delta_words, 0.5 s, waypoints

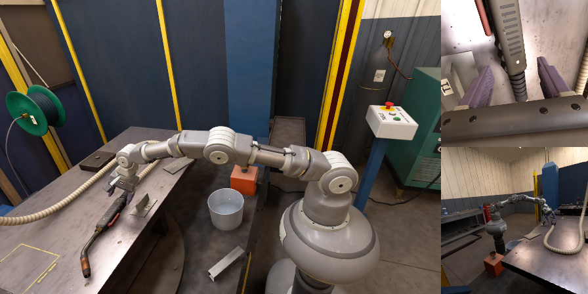R -440 619 680, -44 90 8, -88 -44 15, 67. Camera 983, -3 52 86, 100 6 0

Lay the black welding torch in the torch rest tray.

R left 16 down 34 away 3 tipleft 1 close 7
